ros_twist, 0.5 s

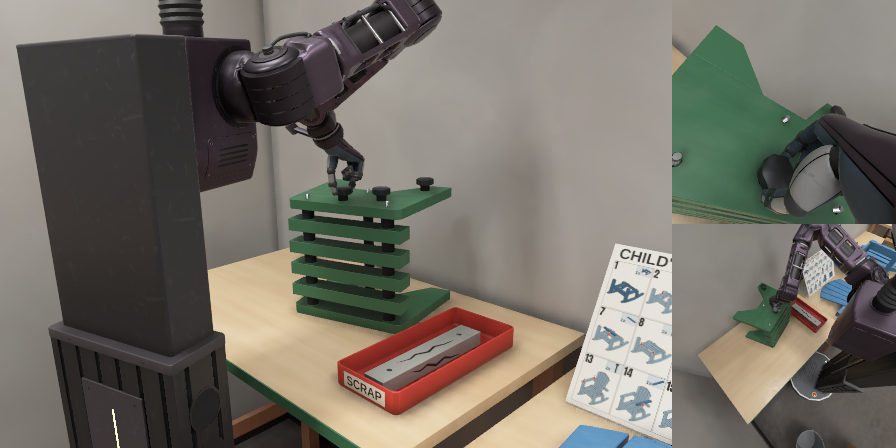R 433 -51 1041, -6 3 -100, 94 -33 -7, 18, tips 13 18 104, 13 61 105, 5 36 62, -8 34 55, -17 33 50. Base. Camera -625 -671 1290, 83 50 -26, 51 -86 -4

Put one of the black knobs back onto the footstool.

twist: {linear: {x: 0.000, y: 0.000, z: 0.014}, angular: {x: 0.00, y: 0.00, z: 0.00}}
gripper: {position: 0.002}
thumb: {thumb_x: 0.000, thumb_y: 0.012, thumb_z: -0.003}
index: {index_x: 0.001, index_y: -0.013, index_z: -0.003}
middle: {middle_x: 0.000, middle_y: 0.000, middle_z: -0.009}
ring: {ring_x: 0.000, ring_y: 0.000, ring_z: -0.003}
little: {little_x: 0.000, little_y: 0.000, little_z: -0.005}
cmd_vel: {linear: {x: 0.000, y: 0.000}, angular: {z: 0.000}}
